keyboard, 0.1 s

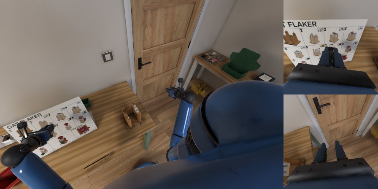R 212 618 552, -22 57 79, 96 0 27, 30. L -532 604 243, -26 63 73, 95 5 30, 17. Base. Camera 864, 0 78 63, 100 0 0

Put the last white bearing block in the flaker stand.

L> x7 B -3 -26 0.1
